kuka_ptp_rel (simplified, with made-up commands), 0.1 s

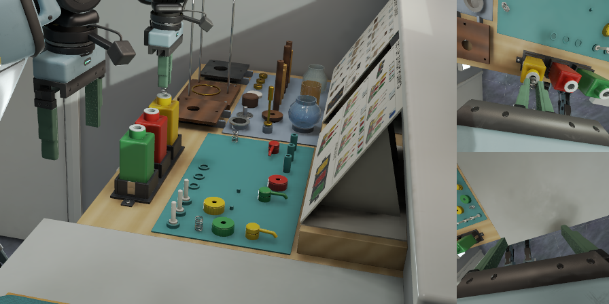R joints 139 53 -86 109 -70 106 -121, 443 -263 309, 0 0 -100, 0 -100 0, 110. L joints 140 79 -104 136 100 -93 63, 343 331 177, -1 0 -100, 10 -99 0, 14. Torso joints 406. Base. Camera 887 -1062 717, -24 87 -43, 95 30 6

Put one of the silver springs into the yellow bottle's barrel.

L: PTP_REL {A1 -0.21, A2 0.04, A3 -0.10, A4 0.05, A5 -0.25, A6 0.18, A7 0.00}
L: GRIP(6.8)
